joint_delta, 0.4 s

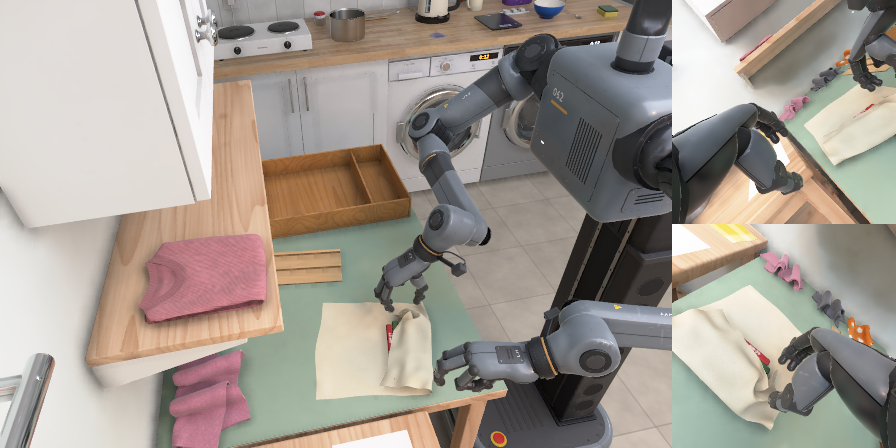R joints 46 27 -81 109 16 -88 97, 457 52 883, -9 1 -100, 99 -7 -9, 43, tips 16 17 123, 26 77 124, 6 77 125, -13 40 67. L joints -40 42 -5 136 17 -26 16, 421 294 942, 40 -10 -91, -89 21 -41, 60, tips 17 -8 123, 27 -84 125, 6 -84 125, -13 -41 67. Torso joints 735. Base. Camera 681 720 1699, -9 -76 -64, -99 16 -5

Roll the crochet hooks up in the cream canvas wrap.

R488498477500449488535508t500496500i500504500m500504500r500500500 L500500500500500500500499t500500500i500501500m500500500r500500500 B500500500
